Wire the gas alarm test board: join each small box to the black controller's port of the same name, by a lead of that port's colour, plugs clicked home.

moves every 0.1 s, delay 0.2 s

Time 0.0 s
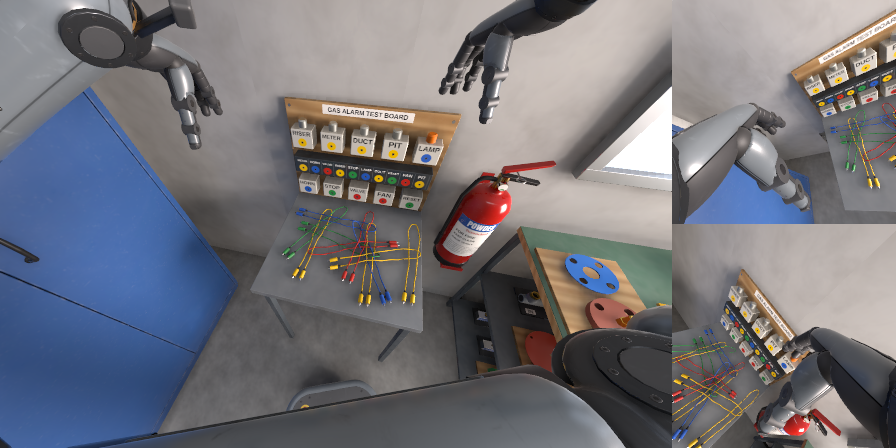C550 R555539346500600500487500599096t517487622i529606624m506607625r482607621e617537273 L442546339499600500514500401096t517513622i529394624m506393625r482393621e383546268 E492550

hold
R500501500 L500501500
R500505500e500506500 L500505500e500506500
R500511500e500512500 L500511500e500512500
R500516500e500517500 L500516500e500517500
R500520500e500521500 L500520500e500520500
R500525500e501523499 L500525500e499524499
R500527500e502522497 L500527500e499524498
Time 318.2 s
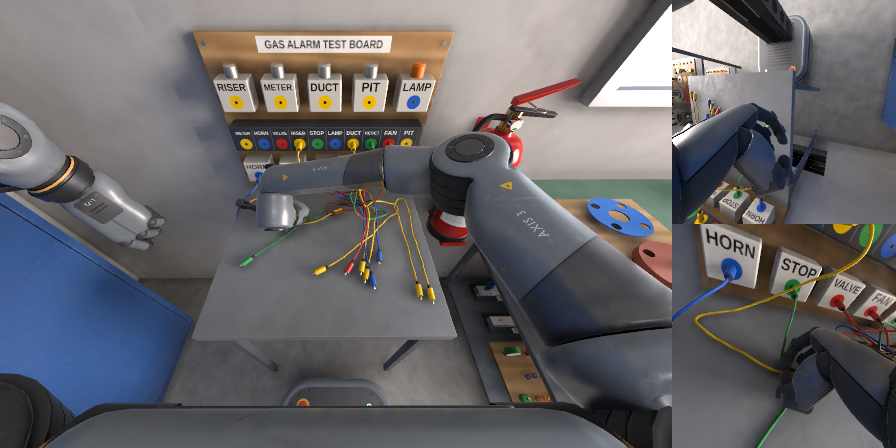C550 R464631355475596510543502590000t519541606i525556607m506544567r487541559e544549308 L408582315470572563437436543006t517470607i525437609m506456575r487460567e380522218 E500550

R499499499m500501498r500501499
R496495495500501500500
R493490491500502500500
R490488488500503500500i500494497r500501500
R489488487500504500500
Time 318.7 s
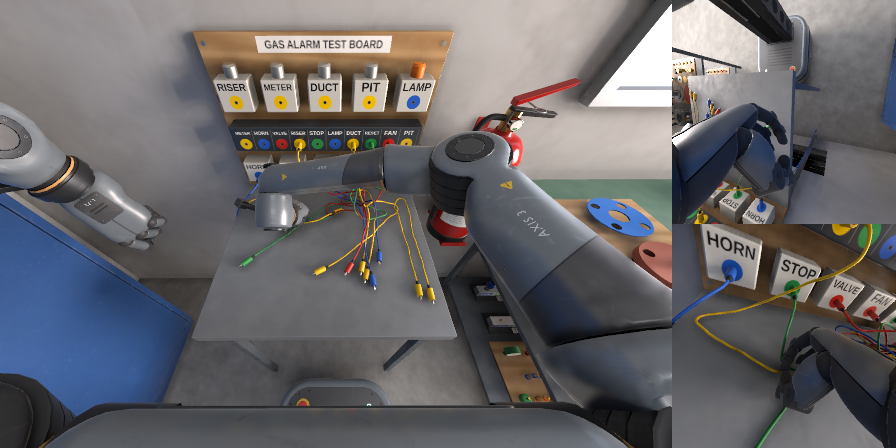C550 R463629353475596511544502590000t519542606i525556608m506545564r486542556e543548308 L408582315470572563437436543006t517470607i525437609m506456575r487460567e379522218 E500550

R487489485500505500500
R485490484500505500500t500505498
R485491483500504500500
R485492483500504500500
R485493483500504500500
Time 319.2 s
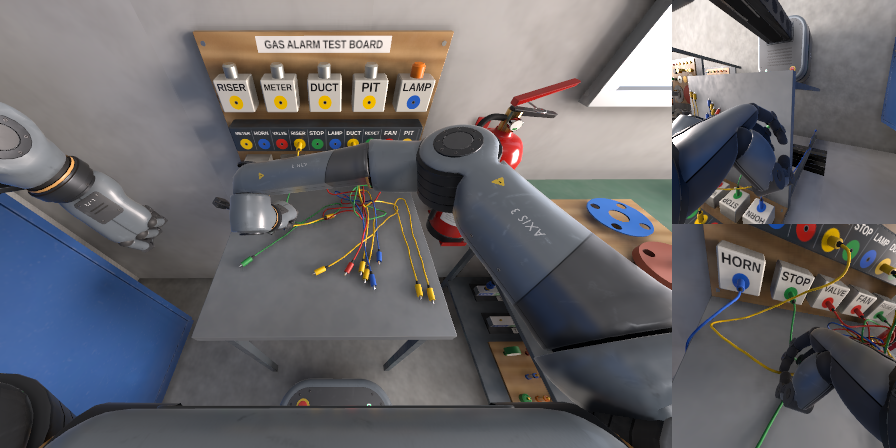C550 R456623345476596512551502586000t519541606i525556608m506545564r486543556e536546306 L408582315470572563437436543006t517470607i525437609m506456575r487460567e380522218 E500550

R487493485500504499500
R488494486500504500500
R489495489500503500500
R494497493
hold
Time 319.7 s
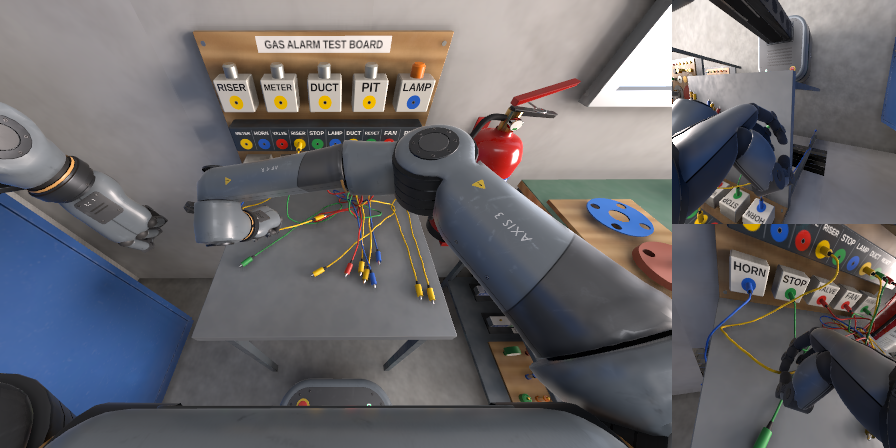C550 R449619337477596514558502582000t519542607i525556608m506545564r486543556e528545304 L408582315470572563437436543006t517470607i525437609m506456575r487460567e380522218 E500550

R500500500
hold
hold
R504491501
R508482503
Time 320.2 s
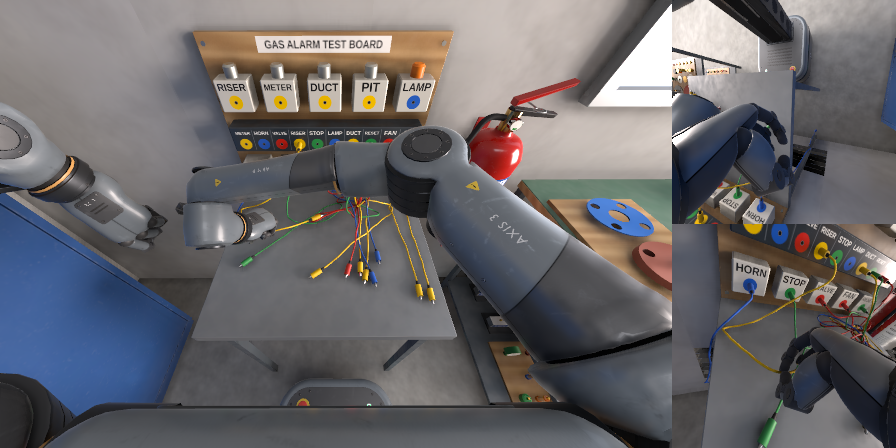C550 R448619336477596514558502581000t519542607i525556608m506545564r486543556e527545303 L408582315470572563437436543006t517470607i525437609m506456575r487460567e379522218 E500550

R511478504
R512477504
R513475505e517490504
R514474506e518488503
R516473506e519485502
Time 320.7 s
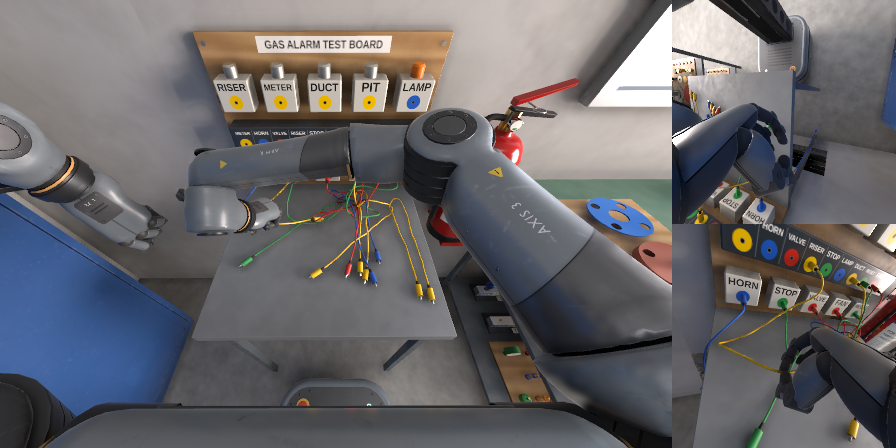C550 R453609338477596515558501582000t519542607i525556608m506545564r486543556e535538305 L408582315470572563437436543006t517470607i525437609m506456575r487460567e379522218 E500550

R518471506e521486502
R520470506e522485501
R521471505500501500500
R521470502500503500500
R520470497500505500500
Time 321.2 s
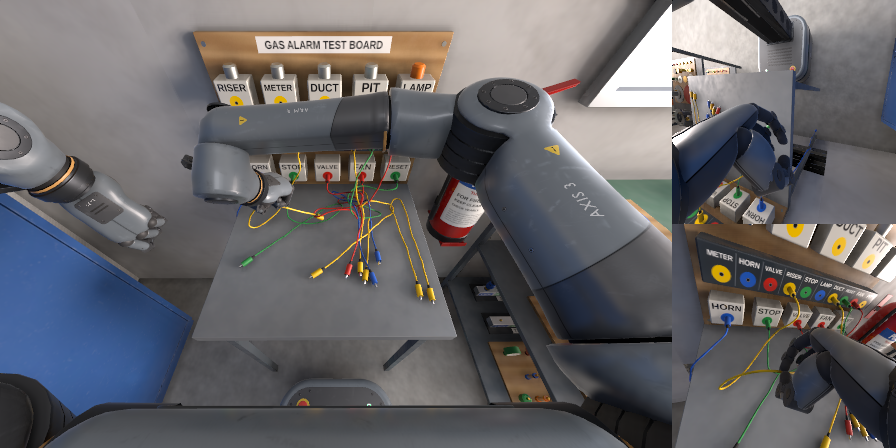C550 R462593341477596515558502581000t519542607i525556608m506545564r486543556e547530306 L408582315470572563437436543006t517470607i525437609m506456575r487460567e379522218 E500550

R516472491500505500500i500493497
R512474485500505499500t500507496i499492496
R507477478500506499500t500509496i499491495
R502481472500506500500t500511494i499489493e496483494
R497487469500505500500t501512493i499488492e490476490
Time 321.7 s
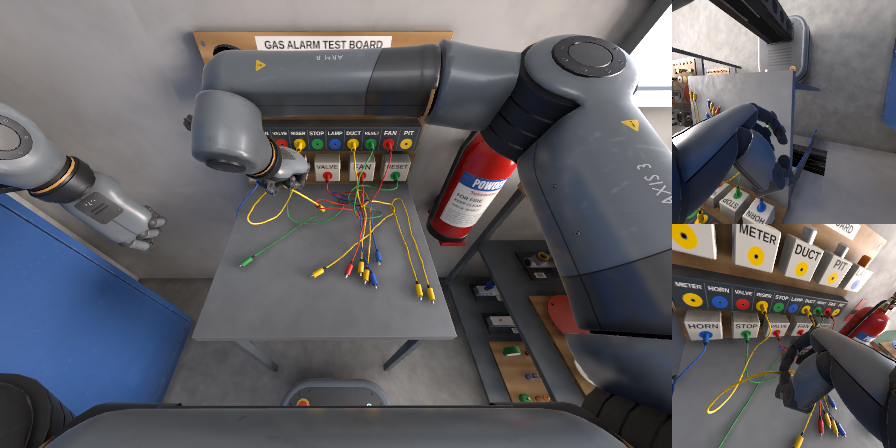C550 R471578336478596517565501576000t519541607i525555608m506545564r486543556e552522304 L408582315470572563437436543006t517470607i525437609m506456575r487460567e379522218 E500550

R495491467499505499500t501513492i499487491e484471486
R492495466499505499500t500509495i499490494e481472485
R491499467500505500500t500511494i499489493e480480487
R492502469500504500500t500510495i499490494e481483487
R493504471499504499500t500505497i500494497m500500499e481487488
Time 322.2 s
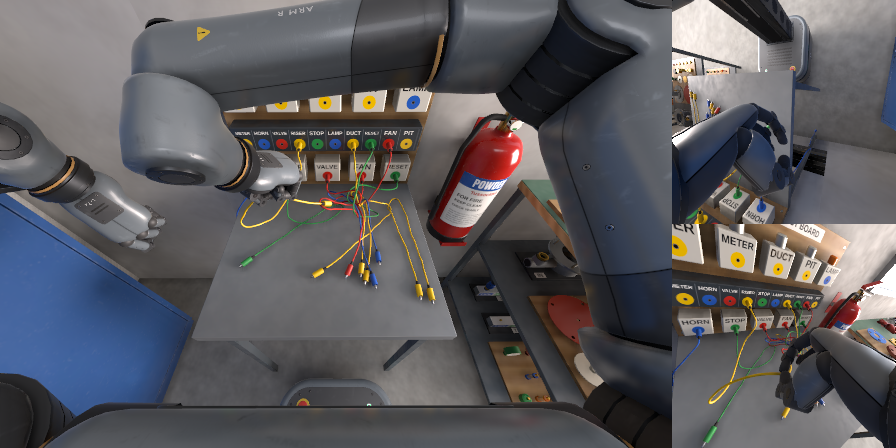C550 R469572319480596519572502569000t519542607i525555609m506545564r486543556e544509297 L408582315470572563437436543006t517470607i525437609m506456575r487460567e380522218 E500550

R494506475499504500500e483494492
R496510479500503500500e485495493
R498513483500502500500t500506497e487493492
R499514485m500500501e490496495
R500509491
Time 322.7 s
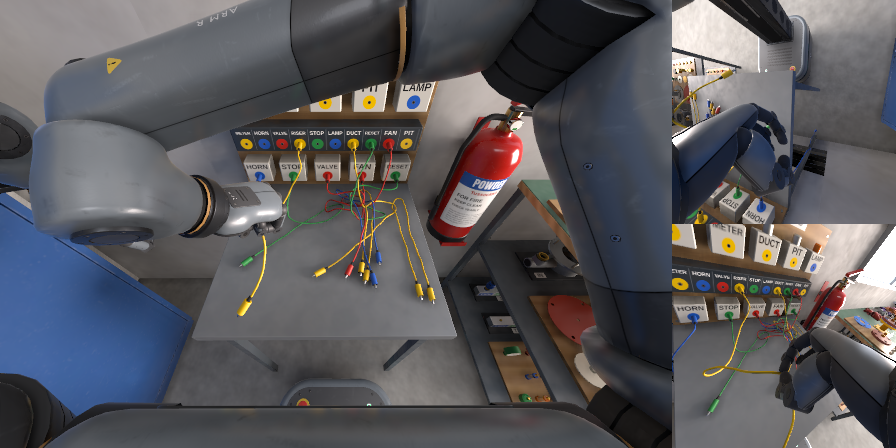C550 R466576305482596520577501564000t519541607i525555609m506545563r486543556e536504292 L408582315470572563437436543006t517470607i525437609m506456575r487460567e380522218 E500550

hold
hold
hold
hold
hold
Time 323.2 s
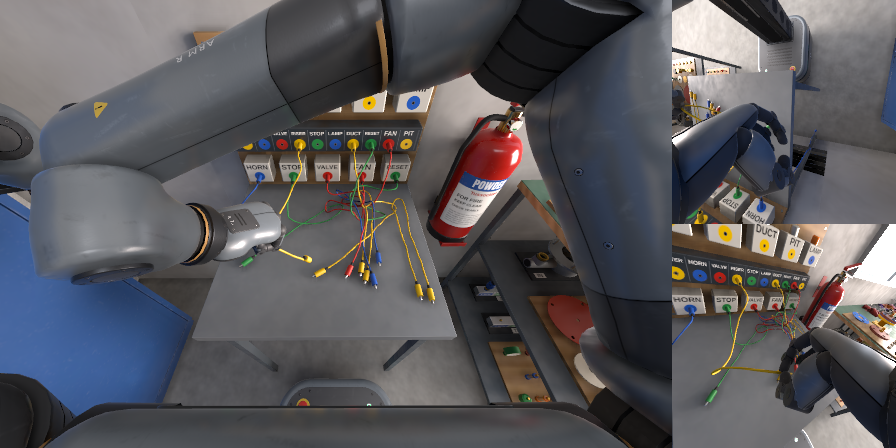C550 R465579302481596520577502564000t519541607i525555609m506545564r486543556e534504292 L408582315470572563437436543006t517470607i525437609m506456575r487460567e379522218 E500550

hold
hold
hold
hold
hold
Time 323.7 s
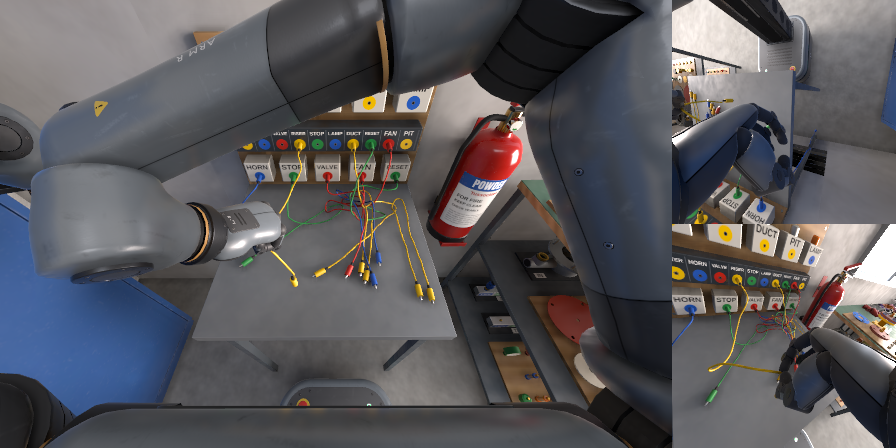C550 R465579302481596520577502564000t519541607i525555609m506545564r486543556e534504292 L408582315470572563437436543006t517470607i525437609m506456575r487460567e380522218 E500550

hold
hold
hold
hold
hold
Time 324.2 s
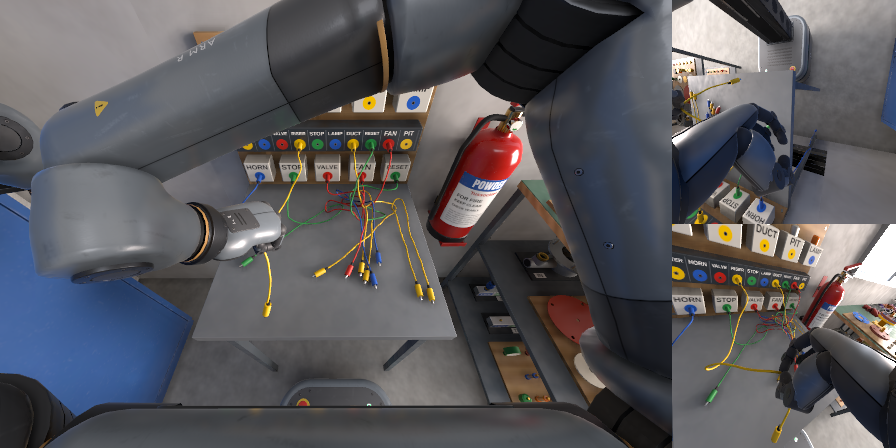C550 R465579302481596520577502564000t519541607i525555609m506545564r486543556e534504292 L408582315470572563437436543006t517470607i525437609m506456575r487460567e380522218 E500550

hold
hold
hold
hold
hold
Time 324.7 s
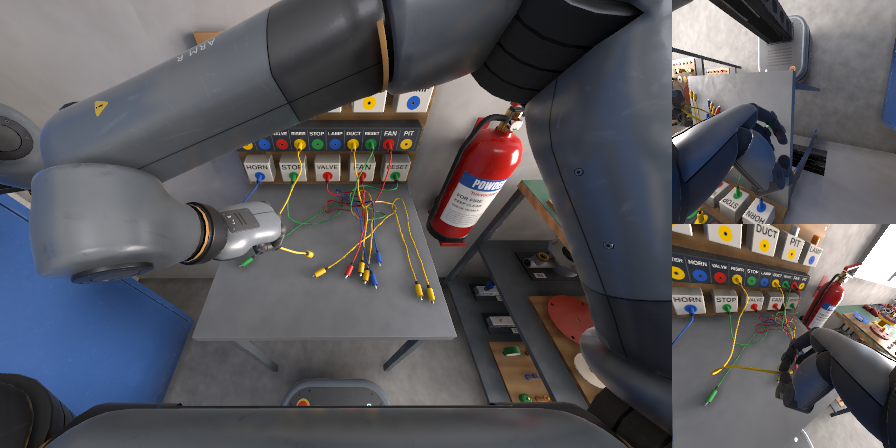C550 R465579302481596520577502564000t519541607i525555609m506545564r486543556e534504292 L408582315470572563437436543006t517470607i525437609m506456575r487460567e380522218 E500550

hold
hold
hold
hold
hold
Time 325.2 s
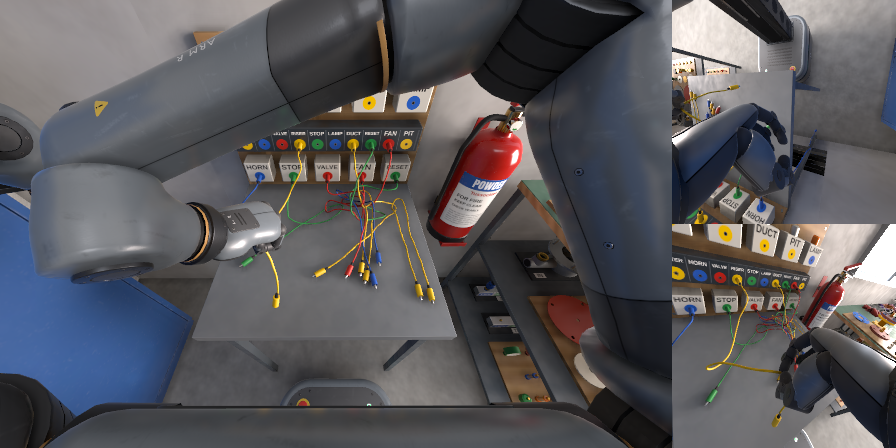C550 R465579302481596520577502564000t519541607i525555609m506545564r486543556e534504292 L408582315470572563437436543006t517470607i525437609m506456575r487460567e380522218 E500550

hold
hold
hold
hold
hold
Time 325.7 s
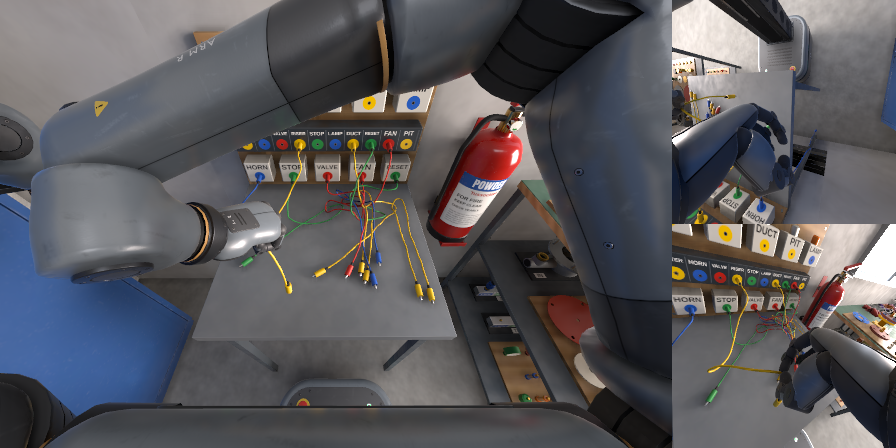C550 R465579302481596520577502564000t519541607i525555609m506545564r486543556e534504292 L408582315470572563437436543006t517470607i525437609m506456575r487460567e380522218 E500550

hold
hold
hold
hold
hold
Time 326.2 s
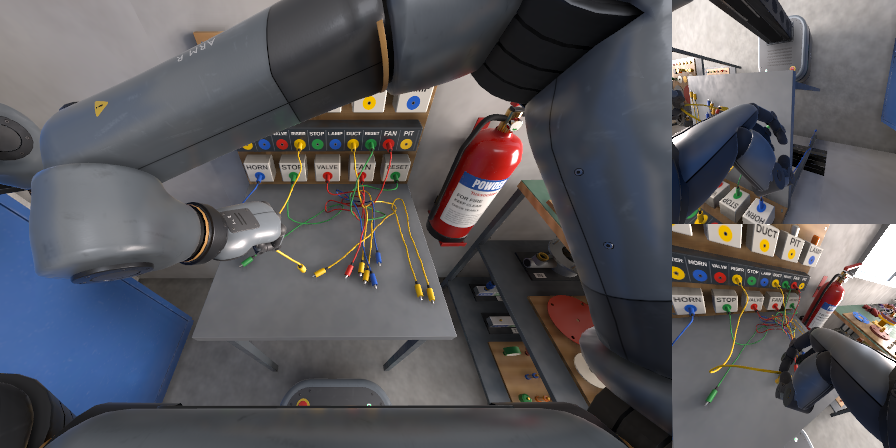C550 R465579302481596520577502564000t519541607i525555609m506545564r486543556e534504292 L408582315470572563437436543006t517470607i525437609m506456575r487460567e380522218 E500550

hold
hold
hold
hold
hold
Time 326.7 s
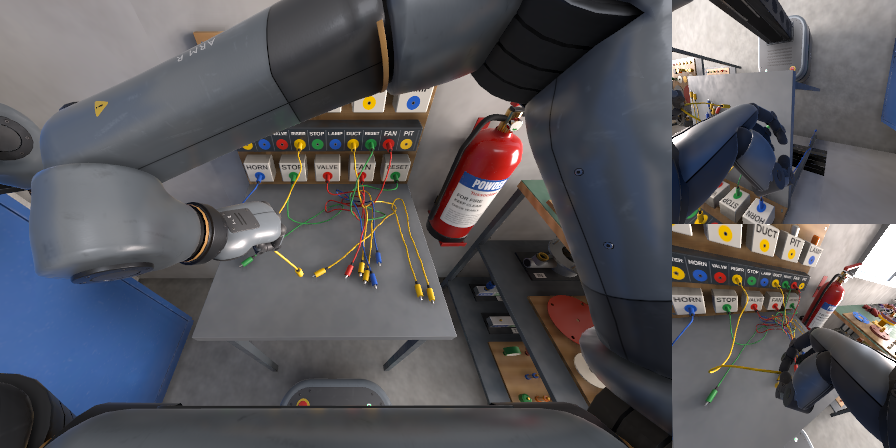C550 R465579302481596520577502564000t519541607i525555609m506545564r486543556e534504292 L408582315470572563437436543006t517470607i525437609m506456575r487460567e380522218 E500550

hold
hold
hold
hold
hold
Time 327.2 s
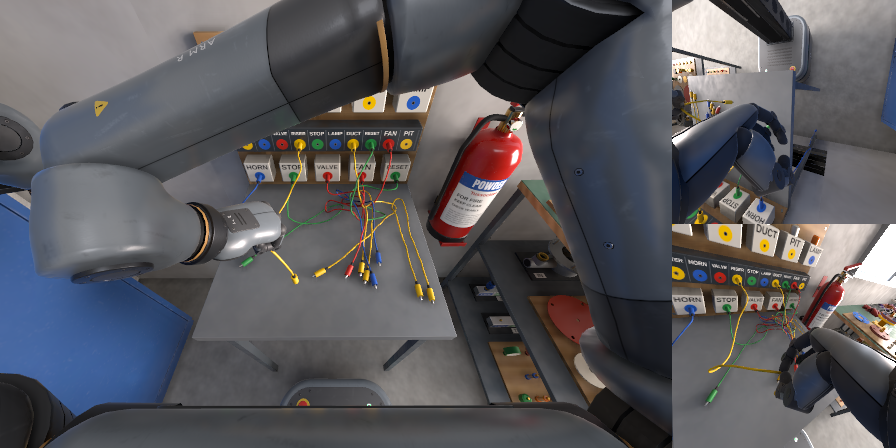C550 R465579302481596520577502564000t519541607i525555609m506545564r486543556e534504292 L408582315470572563437436543006t517470607i525437609m506456575r487460567e380522218 E500550

hold
hold
hold
hold
hold
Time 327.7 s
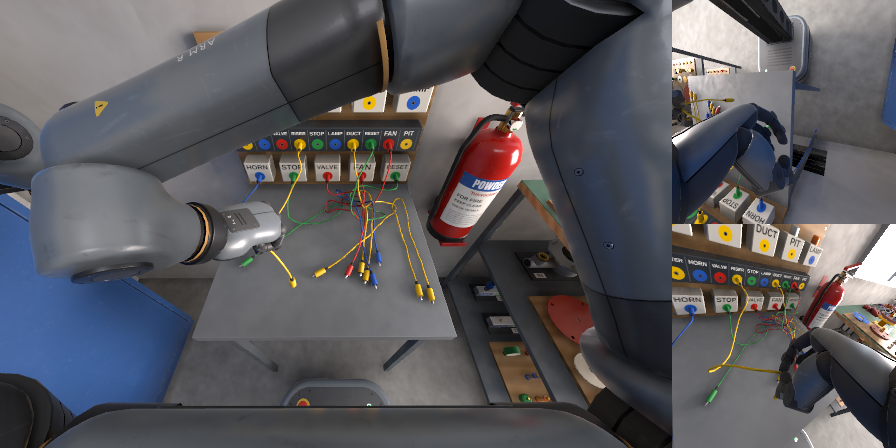C550 R465579302481596520577502564000t519541607i525555609m506545564r486543556e534504292 L408582315470572563437436543006t517470607i525437609m506456575r487460567e380522218 E500550

hold
hold
hold
hold
hold
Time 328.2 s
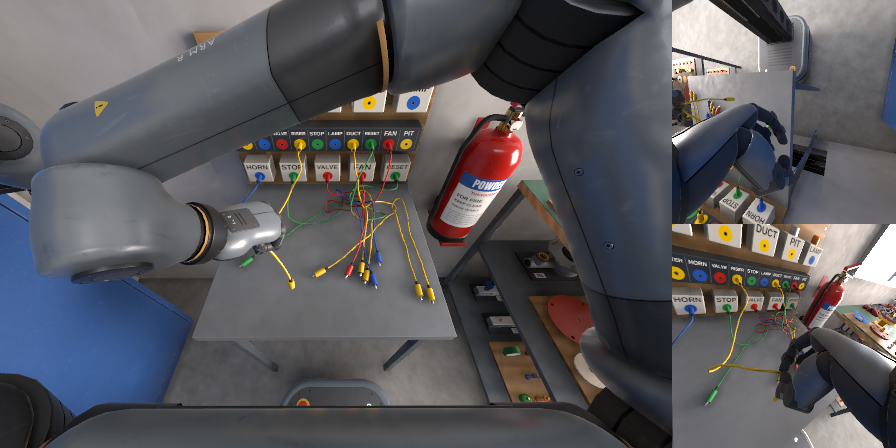C550 R465579302481596520577502564000t519541607i525555609m506545564r486543556e534504292 L408582315470572563437436543006t517470607i525437609m506456575r487460567e380522218 E500550

hold
R506502496
R513504491
R517504488
R518505487
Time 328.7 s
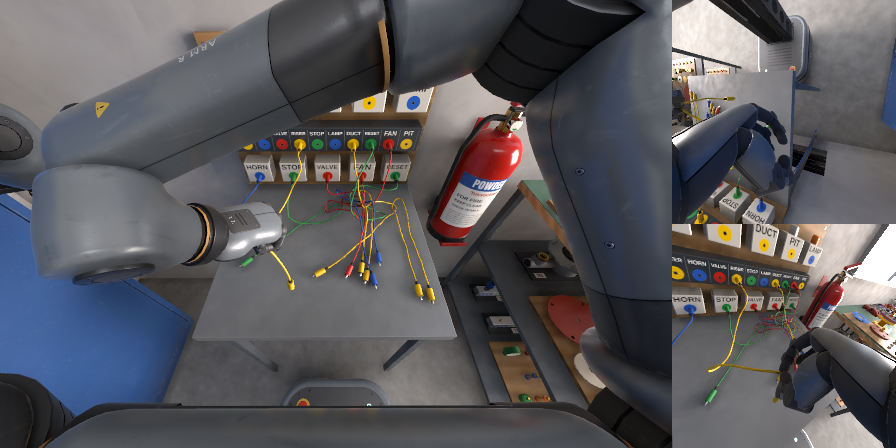C550 R467580301481596520577502564000t519541607i525555609m506545564r486543556e536503292 L408582315470572563437436543006t517470607i525437609m506456575r487460567e380522218 E500550

R518508488
R517511490
R515515492500498499500
R511519494500496499500
R504524496499495500500
